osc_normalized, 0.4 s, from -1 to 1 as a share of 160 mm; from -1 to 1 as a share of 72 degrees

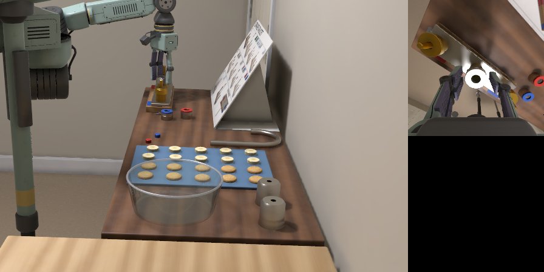R 713 189 84, 1 0 -100, 1 -100 0, 56. Base. Camera -377 -1419 558, 59 74 -33, 79 -61 5

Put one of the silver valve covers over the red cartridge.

[-0.026, -0.076, 0.241, 0.000, 0.000, 0.003, 0.07, 0.000, 0.000, 0.000]
